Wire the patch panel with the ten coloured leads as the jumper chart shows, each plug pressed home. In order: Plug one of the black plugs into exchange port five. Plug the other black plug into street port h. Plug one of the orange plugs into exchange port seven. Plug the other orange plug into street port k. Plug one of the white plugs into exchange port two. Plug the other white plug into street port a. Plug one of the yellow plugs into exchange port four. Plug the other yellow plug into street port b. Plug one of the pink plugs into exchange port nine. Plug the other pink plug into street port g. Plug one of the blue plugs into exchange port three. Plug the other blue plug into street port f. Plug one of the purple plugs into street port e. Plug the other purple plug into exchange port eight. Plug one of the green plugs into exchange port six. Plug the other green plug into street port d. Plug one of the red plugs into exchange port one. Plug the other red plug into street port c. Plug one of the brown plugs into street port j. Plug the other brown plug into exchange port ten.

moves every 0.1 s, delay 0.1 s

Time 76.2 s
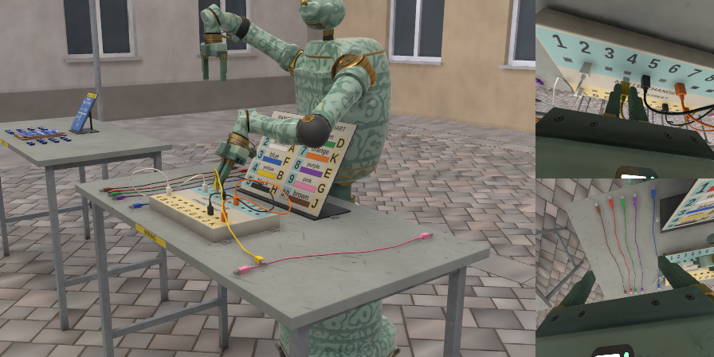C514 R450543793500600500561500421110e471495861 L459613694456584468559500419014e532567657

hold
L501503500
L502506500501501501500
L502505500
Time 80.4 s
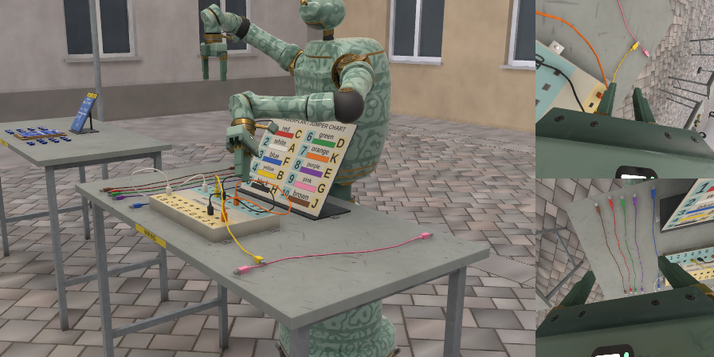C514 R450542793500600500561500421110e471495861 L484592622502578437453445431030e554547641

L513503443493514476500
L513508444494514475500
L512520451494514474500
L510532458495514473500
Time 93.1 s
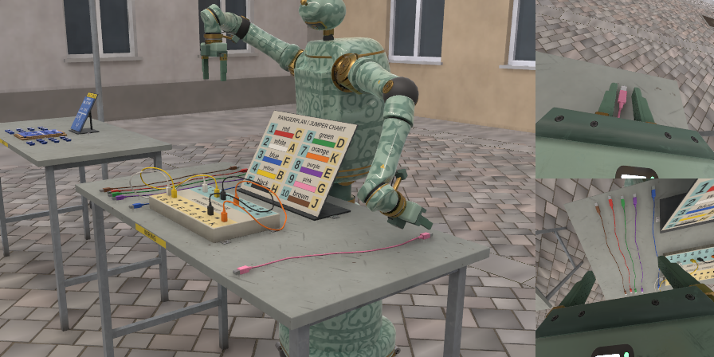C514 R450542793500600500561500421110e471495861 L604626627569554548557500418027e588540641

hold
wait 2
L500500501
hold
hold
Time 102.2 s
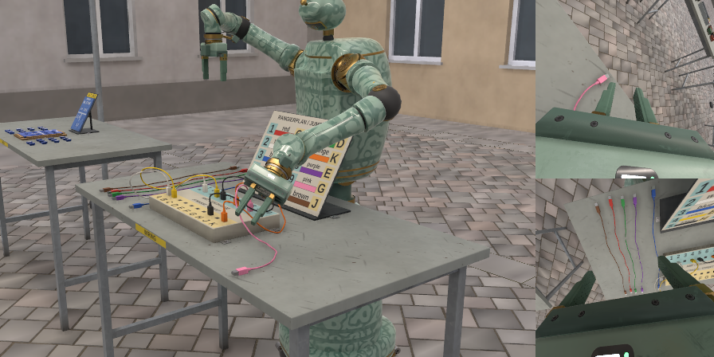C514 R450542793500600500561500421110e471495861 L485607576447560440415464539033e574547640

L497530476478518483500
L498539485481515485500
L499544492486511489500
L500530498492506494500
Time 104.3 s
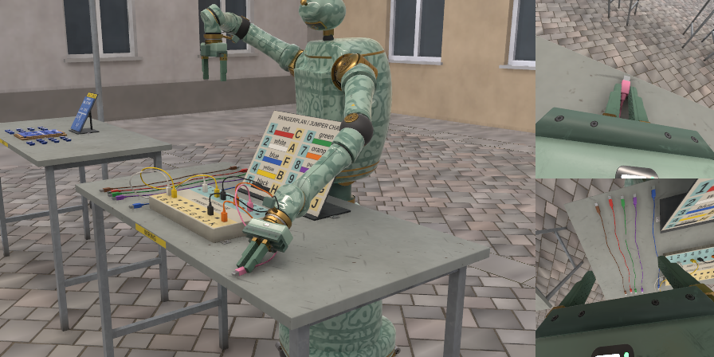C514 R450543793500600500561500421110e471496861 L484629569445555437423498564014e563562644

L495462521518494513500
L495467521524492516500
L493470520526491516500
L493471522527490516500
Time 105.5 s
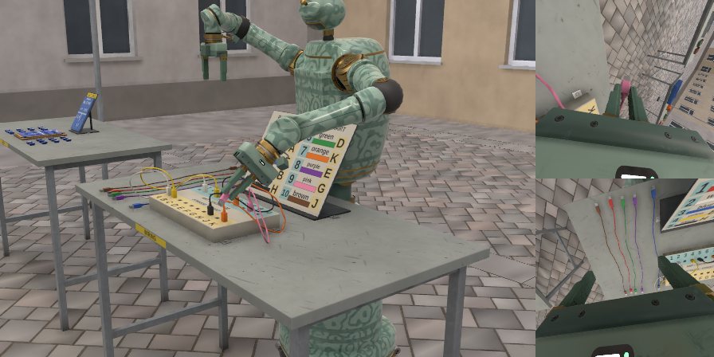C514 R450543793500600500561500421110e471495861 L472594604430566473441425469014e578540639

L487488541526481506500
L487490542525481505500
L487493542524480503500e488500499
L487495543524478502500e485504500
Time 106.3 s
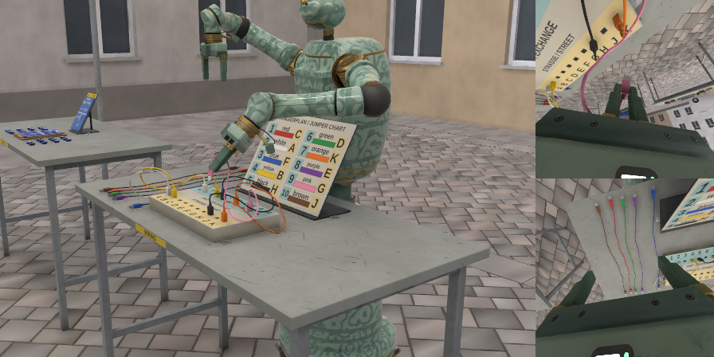C514 R450543793500600500561500421110e471496861 L460587641436575480494470405014e565544639

L490508535516472499500
L492515527515471499500
L494525517512470499500
L495534510510471499500
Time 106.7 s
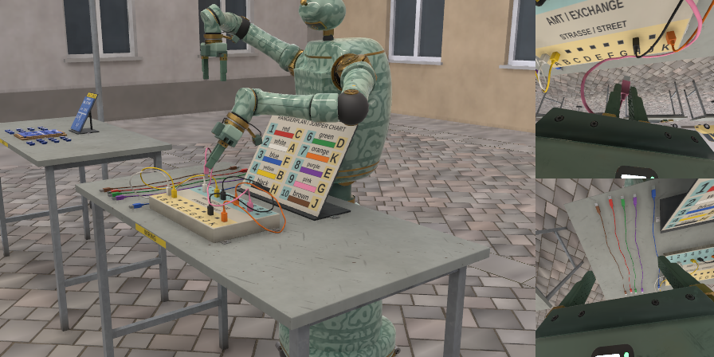C514 R450542793500600500561500421110e471495861 L456592655447581474535493407014e551551643

L495544502506480499500
L496549497503488500500
L499532497
L500512499
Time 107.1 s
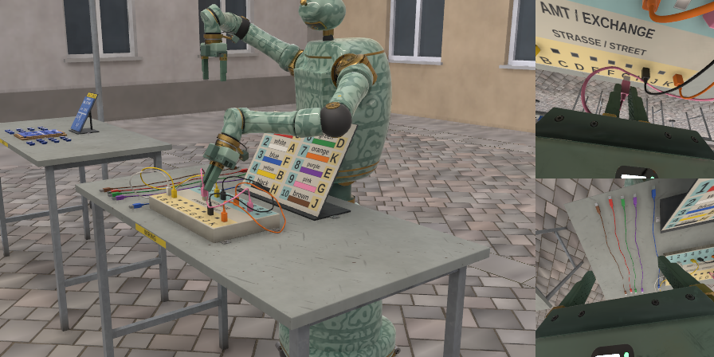C514 R450543793500600500561500421110e471496861 L453611656456584468559500419014e545560647

L501502500500500500500
hold
hold
hold
L500501499502500502500
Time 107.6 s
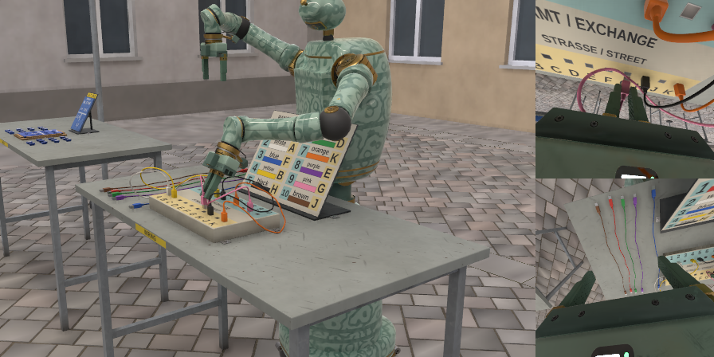C514 R450543793500600500561500421110e471496861 L453613656456584468559500419014e545560648

L501502499503499504500
L501503499502499503500
L501504499501500501500
L500507500
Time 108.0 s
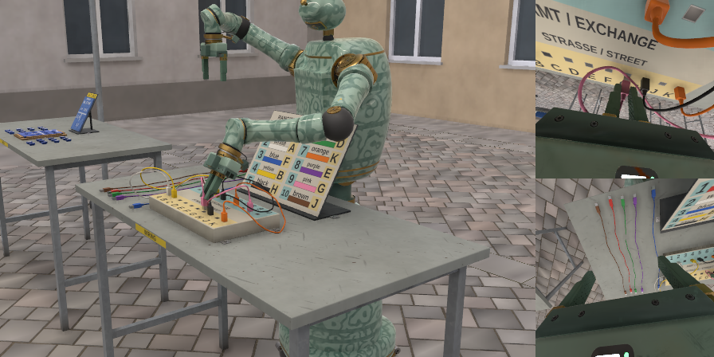C514 R450542793500600500561500421110e471496861 L454614655453583470560505420014e547560647

L500509500
L501506501
hold
hold
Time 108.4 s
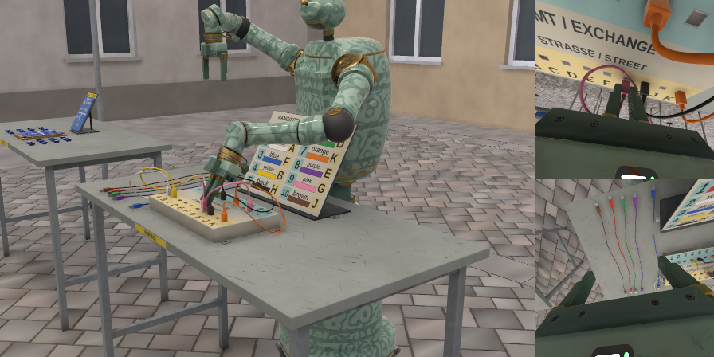C514 R450542793500600500561500421110e471495861 L454616655452583470560505420014e548561647

L499511500
L498516499
L498514499
L498514499
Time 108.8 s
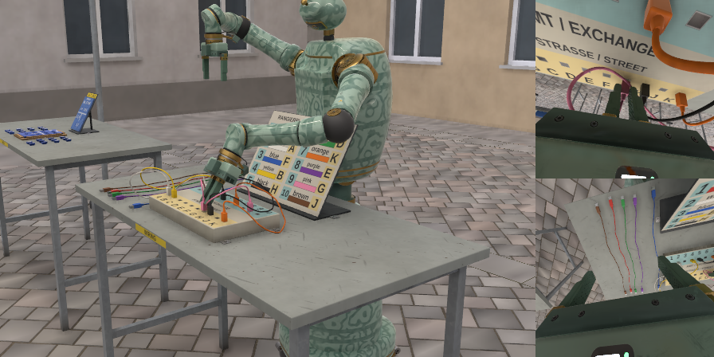C514 R451542793500600500561500421110e471495861 L453618655452582469560505420014e547562648

hold
hold
hold
L498513499
L498516499
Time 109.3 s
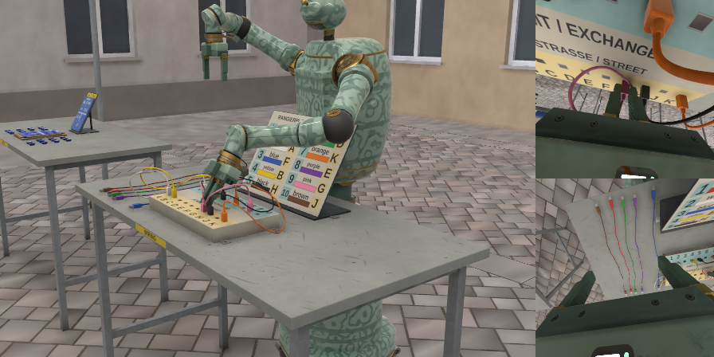C514 R450542793500600500561500421110e471496861 L453618655452582469560505420014e547563648

L498517499
hold
L498517499
hold
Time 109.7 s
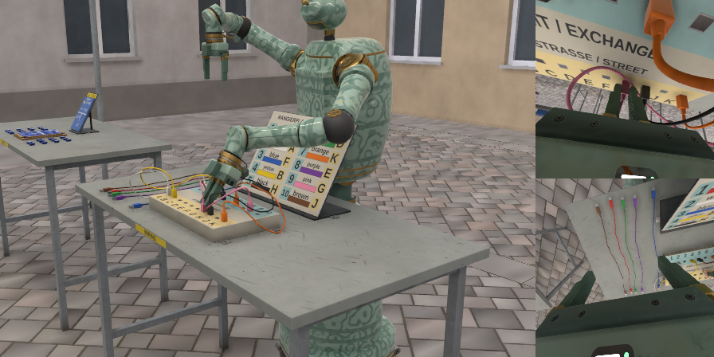C514 R451542793500600500561500421110e471496861 L453618655451582469560505420014e547563648

L498517499
hold
L498516499
L500508500
L502500501502500498513
L502498502502500498500
hold
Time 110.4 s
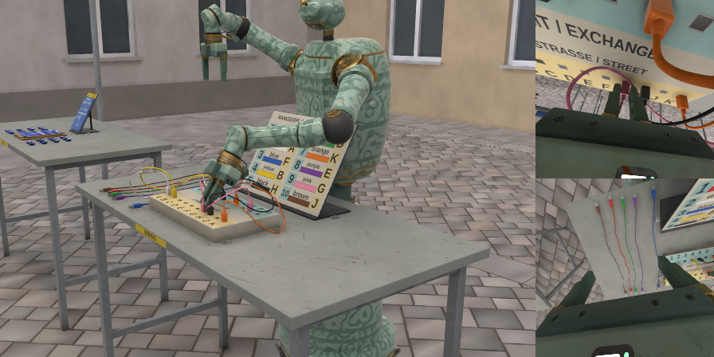C514 R449543792500600500561500421110e471496861 L453619655453583470560505420027e547562648

L501498501
L501496501
L508478505e506487493
L517457509501500499505
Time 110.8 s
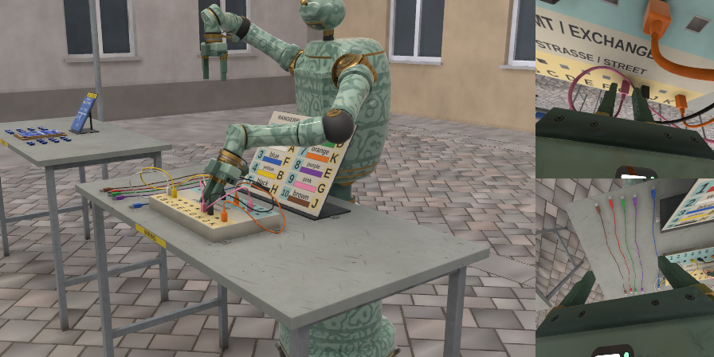C514 R450542793500600500561500421110e471495861 L454616656453583470560505420027e548560647

L522448509502500496500
L522447507504500493508
L524450503506500491500
L528452501506500490505
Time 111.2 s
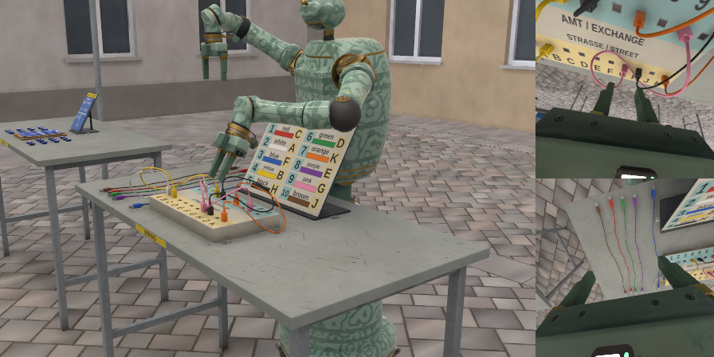C514 R450542793500600500561500421110e471495861 L464594659459587474560505420036e553549642

L536457501506500490500
L544461501506500490504
L548466501506500490500
L550468501506500490505
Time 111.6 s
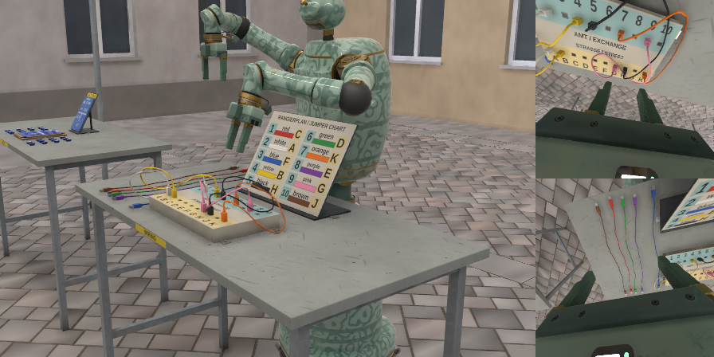C514 R450542793500600500561500421110e471495861 L481576660471594483560503420045e562538639

L551469501506499490500
L548471501505499490500
L530482500503500493500
L510495500
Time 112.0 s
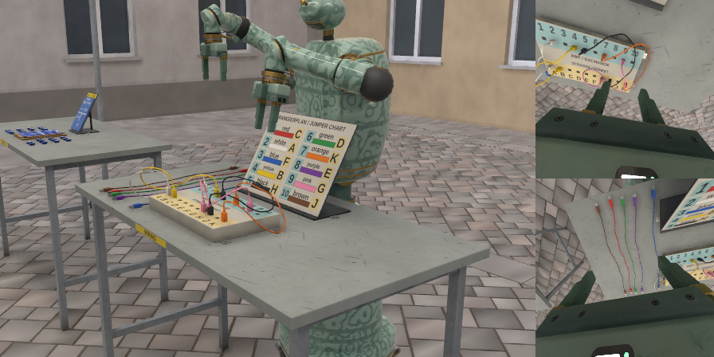C514 R450542793500600500561500421110e471495861 L501563661484598490561502420050e573531638

hold
hold
B500500501
B500501507
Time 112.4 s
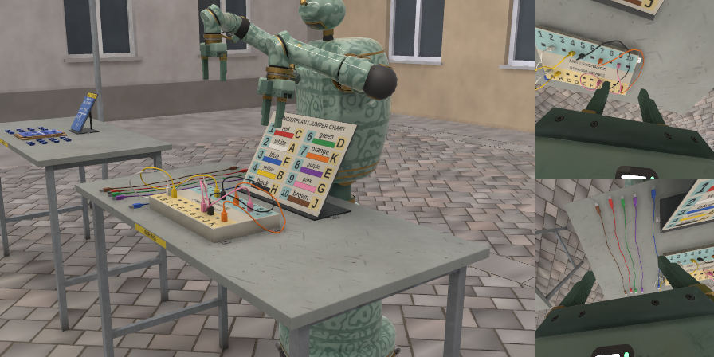C514 R450543793500600500561500421110e471495861 L502563661485598490561501420050e573531638

B500503517
B500505530
B499507541
B499509551
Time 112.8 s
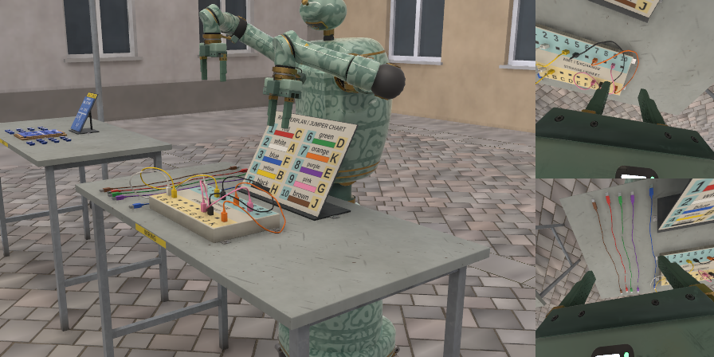C514 R449543783500600500566500425110e465495851 L511563655486598489566501425050e586531638

B499510560
B499511567
B499512572
B499513574
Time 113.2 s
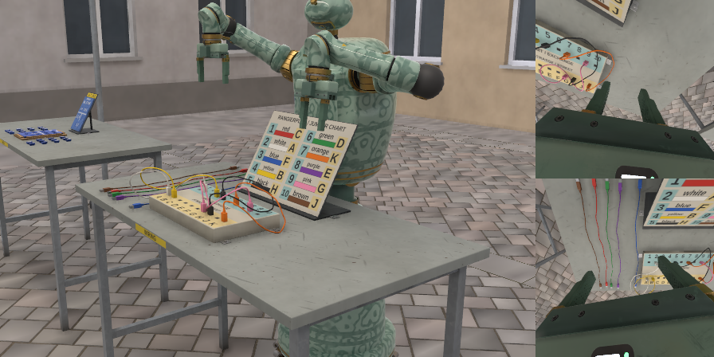C514 R453543757500600500579500439110e454495825 L537563643488598487579501439050e616531641

B498513575
B498513572
B499512568
B499510563
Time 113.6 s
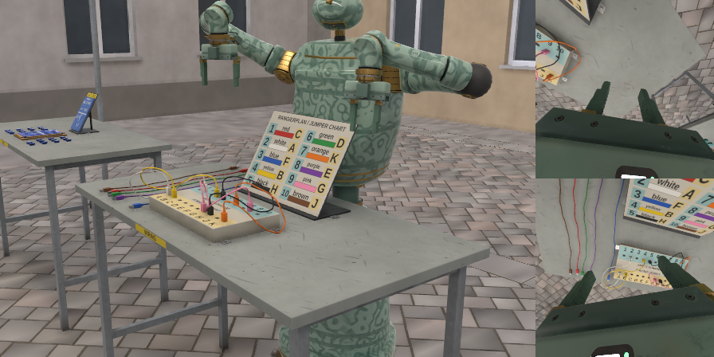C514 R465542724500600500592500461110e449495794 L575563635492598484592501460050e648531651

B499509555
B500508546
B500506535
B500504523
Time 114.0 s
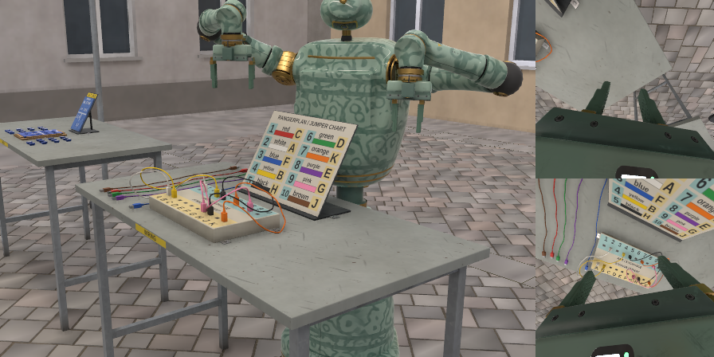C514 R474542708500600500596500474110e449495774 L595563635494598483596501473050e667531661

B500502510
L499499501500500500500
hold
hold
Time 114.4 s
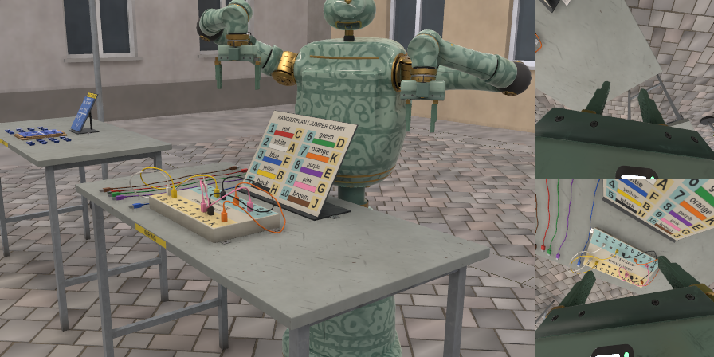C514 R476542705500600500597500477110e450495772 L599563635494598483597501476050e669531662

hold
R498516519495507490493
R494533537490513479486
R490538546490515476500
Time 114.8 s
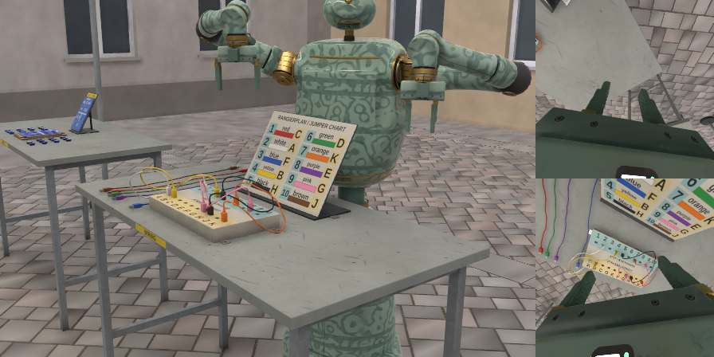C514 R476548710510599495595489470096e443505785 L600563634494598484597502476050e669531662

R491537546493515476493
R494537544497515477500
R494536543500514478492
R491536544502513479500
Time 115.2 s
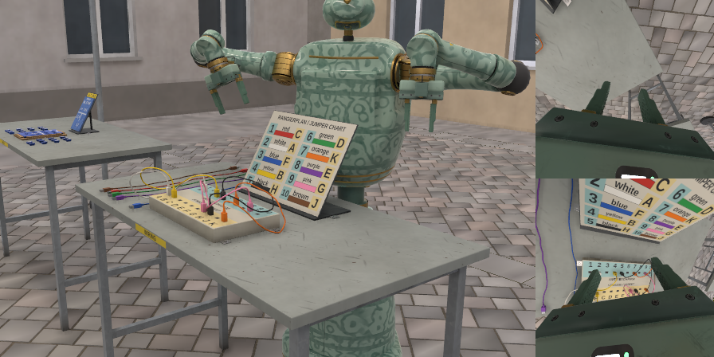C514 R472564730541589480575454452081e444526816 L600563635494598483597502476050e669531662

R490536545504512480493
R490536546507511481500
R492536545510510483492
R498537545513509484500
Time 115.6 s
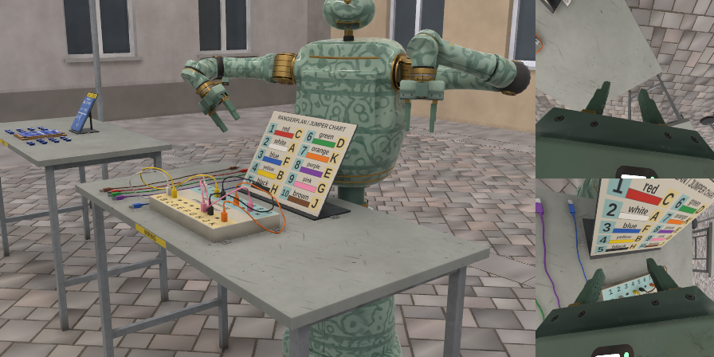C514 R467581751562574477548440436066e453535834 L599563635494598483597501476050e669531662

R506537546515508484493e515507517
R520535544517508486500e514505516
R533532540519507488492e513502514
R541530536521506490500e511500511
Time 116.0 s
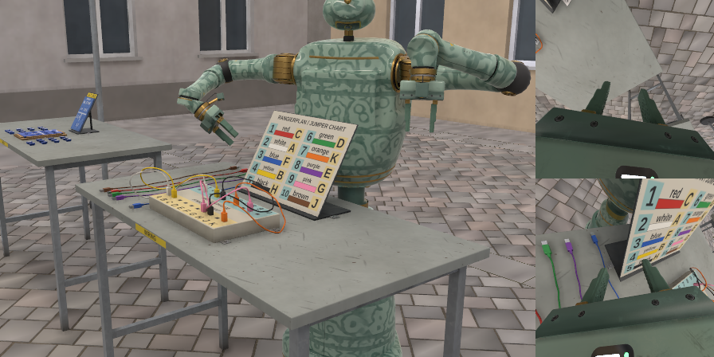C514 R473597770576563484525449418051e460537842 L599563635494598483597501476050e669531662

R543529533521505492492e506499506
R543532527524504494500e492495492
R541537519526503495496e474496473
R532542503523501497500
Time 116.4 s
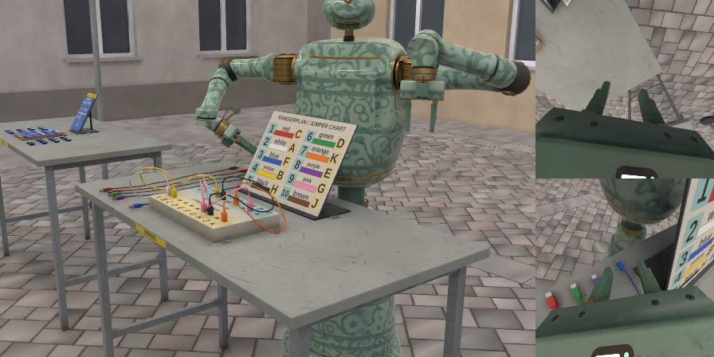C514 R492611784582557499514479403039e456535838 L600563635494598483597501476050e669531662

R524544489517501499500
R513528489509501500500
R504510496e495507488
Re501502501
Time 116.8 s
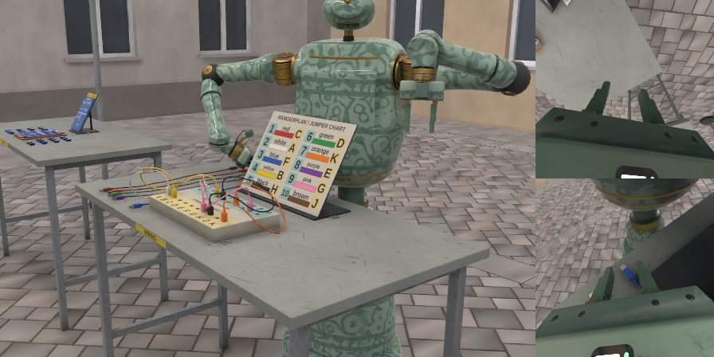C514 R501626782584554511513500401039e446541822 L599563635495598483597501476050e669531662

R500500500
hold
hold
hold
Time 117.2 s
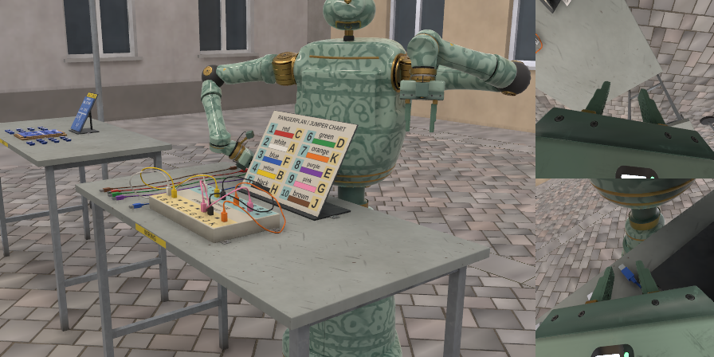C514 R501626782583554510512500401039e447541822 L599563635494598483597501476050e669531662

hold
R501506498
R502512496
R502515498
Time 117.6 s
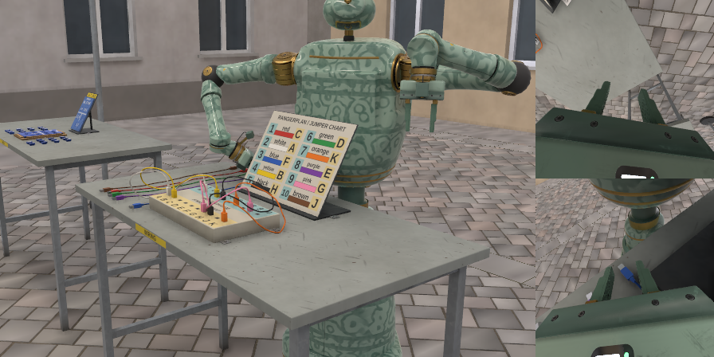C514 R502628781583554510512500401039e446543819 L600563635494598483597501476050e669531662

R501516500e499511493
R500511500
R500504500500500500461
hold
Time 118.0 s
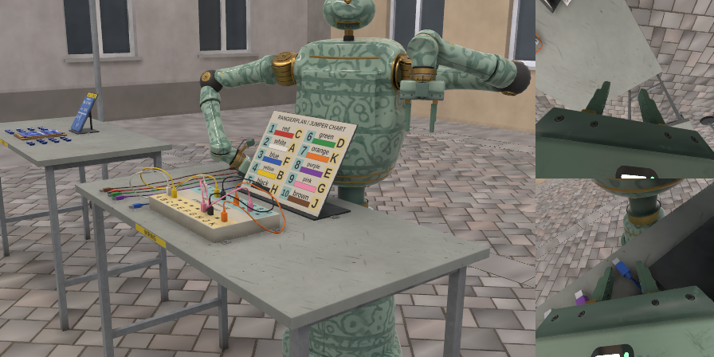C514 R502633781584554510512500401039e445546817 L599563635494598483597501476050e669531662

hold
hold
R499497501500500501500
R491478504498500504500
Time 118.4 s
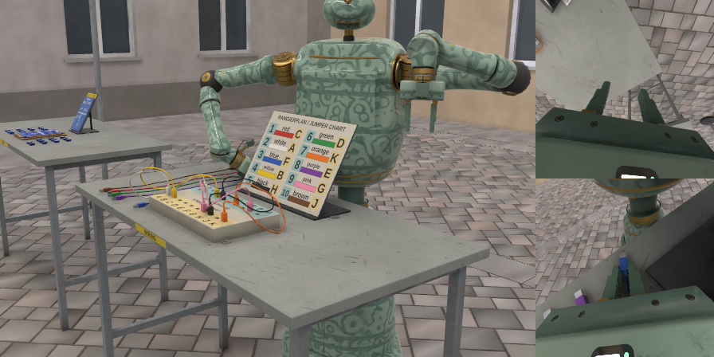C514 R502633781583554511513500401014e445545818 L600563635494598483597501476050e669531662

R483456508496499507500
R479448509493498512500
R475449505491497516500
R469454496490497518500
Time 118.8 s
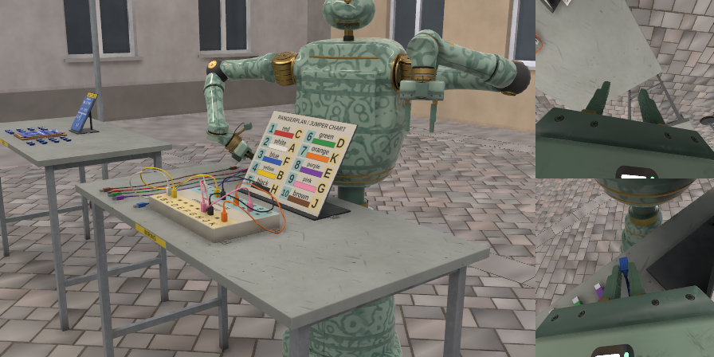C514 R492612783572569505515492402014e456532838 L600563635494598483597501476050e669531662

R461460488490496520500
R456469479491496519500
R454476470491496519500e495504495
R457481461491496519500e486508486
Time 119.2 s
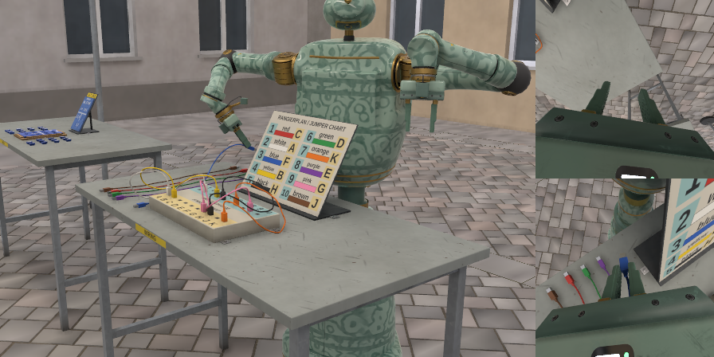C514 R476599776551586498523484404014e461529843 L600563635494598483597501476050e669531662

R462484455491496520500e480507478
R472487448492495521500
R482490443492495521500
R490492439492495521500
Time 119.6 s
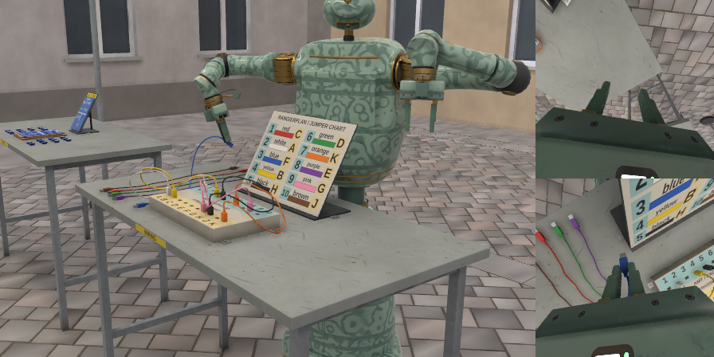C514 R462593755524596490536481408014e450532830 L599563635495598483597501476050e669531662

R495494438492496520500
R498494438493496520500
R498494439493495520500
R497498439494495521500
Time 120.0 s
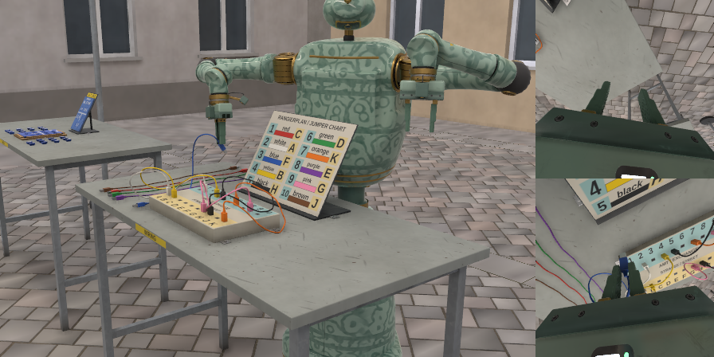C514 R459590725492598479549485414014e440535805 L599563635495598483597501476050e669531662

R496504440494495522500e492506436
R493520451494495524500
R491537463494496524500
R492548479496497516500
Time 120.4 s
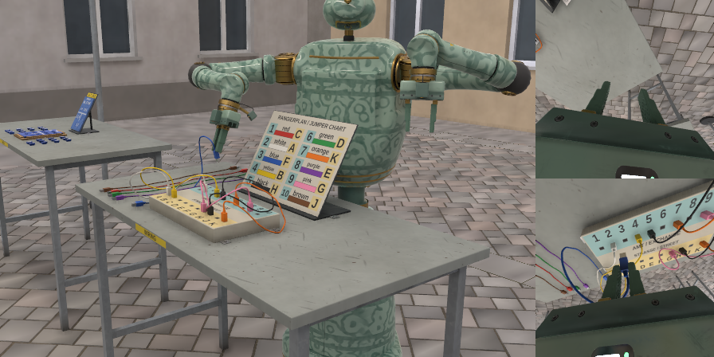C514 R456599703462588470557497418014e440542781 L600563635495598483597501476050e669531662

R494550490498498508500
R497533497
R499513500499499501500
hold
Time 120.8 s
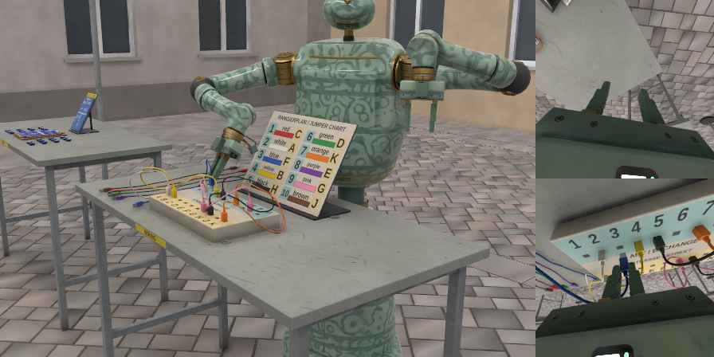C514 R454613700456584468559500419014e441550778 L599563635494598483597501476050e669531662

hold
hold
R500501500
hold
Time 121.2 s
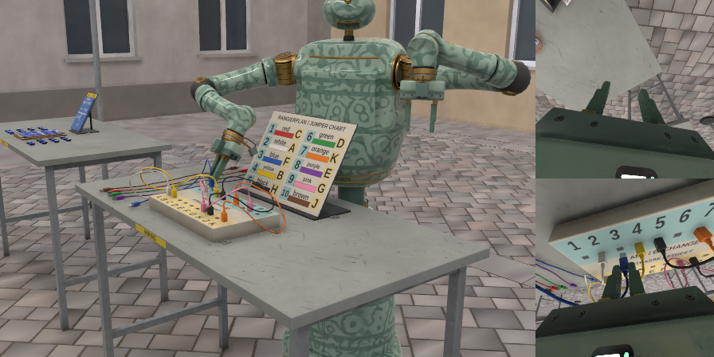C514 R454613701456584468559500419014e441550778 L599563635494598483597501476050e669531662

hold
hold
R500502502501499501500
R500505503502497501500
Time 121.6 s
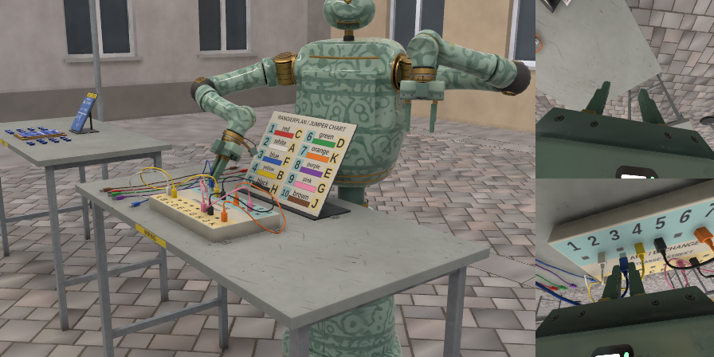C514 R454614701456584468560501420014e442550778 L599563635494598483597501476050e669531662

R500506503
R499505502
R499507500
R500508500
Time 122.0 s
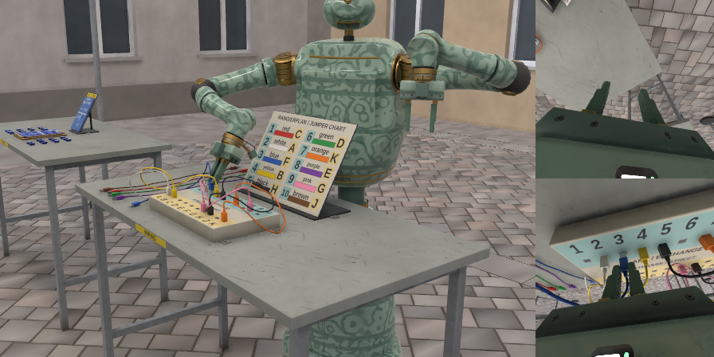C514 R454617701456584468561502421014e442551778 L599563635494598483597501476050e669531662

R501506500
hold
hold
hold
hold
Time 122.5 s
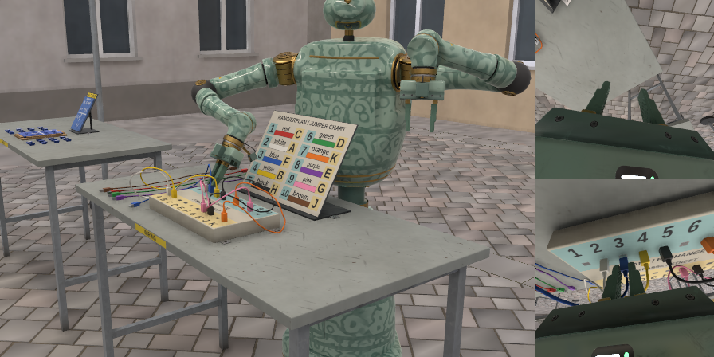C514 R454618701456584468561502421014e442552778 L600563635494598483597501476050e669531662

R500501501
R500500500500500500510
R500500500501500500508
hold
hold
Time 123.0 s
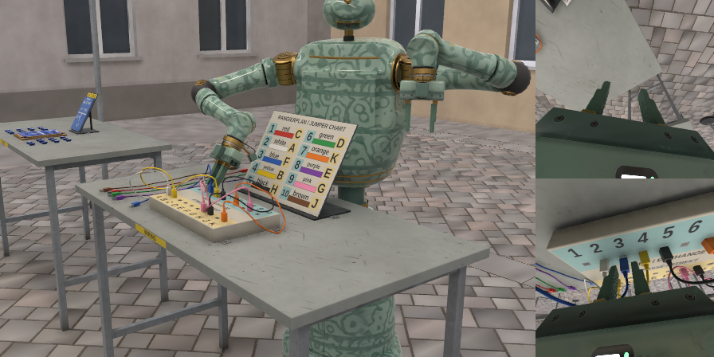C514 R454618701456584469561503421022e442552778 L599563635494598483597501476050e669531662

R501499500499500500500
R500502500497501502500
R499506500496502504500
hold
